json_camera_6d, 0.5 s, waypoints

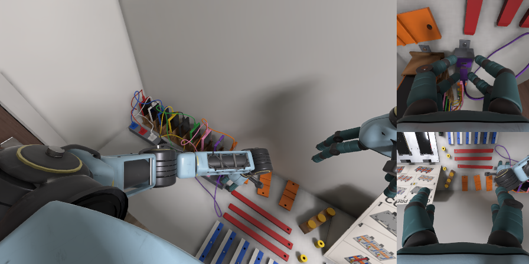R 319 72 386, 0 63 78, -82 -44 36, 112, tips 19 -66 131, 19 66 131, -19 66 131, -19 -66 131. L 117 188 757, -31 44 84, -54 65 -54, 30, tips 19 28 131, 19 -18 131, -19 -12 129, -19 16 131. Base. Camera 773, 0 -63 -78
{"right": {"position": [0.319, 0.072, 0.386], "rotation": [-0.572, 0.637, -0.516, -0.820, -0.443, 0.362], "gripper": 0.112, "thumb": [0.019, -0.066, 0.131], "index": [0.019, 0.066, 0.131], "middle": [-0.019, 0.066, 0.131], "ring": [-0.019, -0.066, 0.131]}, "left": {"position": [0.117, 0.188, 0.757], "rotation": [0.784, 0.620, -0.032, -0.536, 0.649, -0.540], "gripper": 0.030, "thumb": [0.019, 0.028, 0.131], "index": [0.019, -0.018, 0.131], "middle": [-0.019, -0.012, 0.129], "ring": [-0.019, 0.016, 0.131]}, "base": [0.000, 0.000, 0.000]}

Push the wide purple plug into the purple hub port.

{"right": {"position": [0.318, 0.072, 0.386], "rotation": [-0.572, 0.637, -0.516, -0.820, -0.442, 0.364], "gripper": 0.112, "thumb": [0.019, -0.066, 0.131], "index": [0.019, 0.066, 0.131], "middle": [-0.019, 0.066, 0.131], "ring": [-0.019, -0.066, 0.131]}, "left": {"position": [0.119, 0.192, 0.759], "rotation": [0.792, 0.609, -0.039, -0.521, 0.641, -0.563], "gripper": 0.030, "thumb": [0.019, 0.028, 0.131], "index": [0.019, -0.018, 0.131], "middle": [-0.019, -0.001, 0.124], "ring": [-0.019, 0.005, 0.127]}, "base": [0.000, 0.000, 0.000]}
